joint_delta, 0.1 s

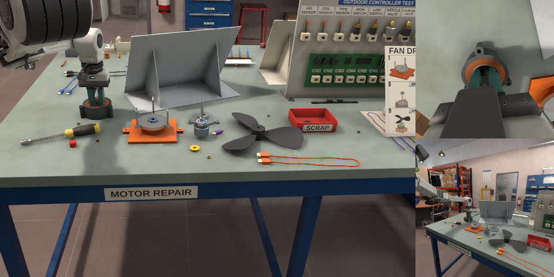R joints -48 65 81 49 -65 -80 -13, 903 191 917, 0 0 -100, 20 -98 0, 22. Torso joints 566. Base. Camera -211 -298 1479, 86 8 -51, 11 -99 4

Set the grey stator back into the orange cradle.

R495505498512499490495513 B500500500
